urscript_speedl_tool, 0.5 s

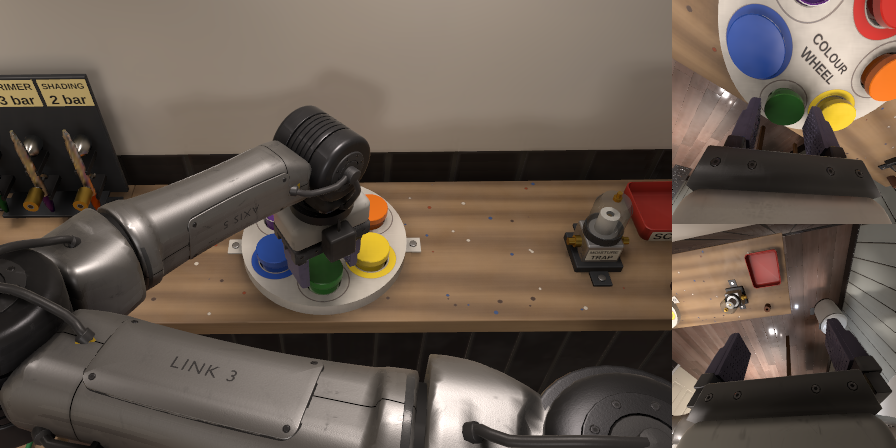R 495 327 545, 0 100 0, 100 0 4, 94. L -25 579 458, -2 100 2, 87 1 50, 53. Base. Camera 637, -1 75 66, 100 1 0

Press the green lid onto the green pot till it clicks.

speedl(in_tool([0.000, 0.000, 0.000, 0.00, 0.00, 0.00]), a=5) # right
rq_move(0) # right
speedl(in_tool([0.000, 0.001, -0.004, -0.01, -0.02, 0.00]), a=5) # left
rq_move(170) # left
set_base([0.000, 0.000, 0.000])
